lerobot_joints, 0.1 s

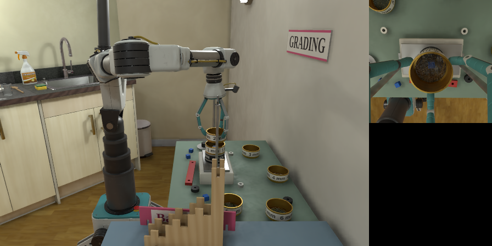R joints 118 66 -114 108 -84 83 -18, 486 -290 177, 6 0 -100, -52 -85 -3, 73, tips 0 -42 199, 38 22 199, -37 22 199. Torso joints 300. Base. Camera 355 -1303 569, 0 95 -33, 100 -1 -2
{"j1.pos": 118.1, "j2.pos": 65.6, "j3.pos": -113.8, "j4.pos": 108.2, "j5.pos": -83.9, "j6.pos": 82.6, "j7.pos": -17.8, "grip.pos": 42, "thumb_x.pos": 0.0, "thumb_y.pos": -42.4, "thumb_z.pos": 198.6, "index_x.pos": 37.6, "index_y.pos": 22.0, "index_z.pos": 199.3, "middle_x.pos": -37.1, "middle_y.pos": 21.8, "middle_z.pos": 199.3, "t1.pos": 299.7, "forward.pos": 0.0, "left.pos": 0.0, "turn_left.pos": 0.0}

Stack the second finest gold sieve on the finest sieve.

{"j1.pos": 117.9, "j2.pos": 65.7, "j3.pos": -113.9, "j4.pos": 108.7, "j5.pos": -84.0, "j6.pos": 82.8, "j7.pos": -17.1, "grip.pos": 33, "thumb_x.pos": 0.0, "thumb_y.pos": -23.3, "thumb_z.pos": 195.2, "index_x.pos": 11.4, "index_y.pos": 5.3, "index_z.pos": 193.3, "middle_x.pos": -11.4, "middle_y.pos": 6.5, "middle_z.pos": 193.5, "t1.pos": 299.8, "forward.pos": -0.1, "left.pos": 0.1, "turn_left.pos": 0.0}
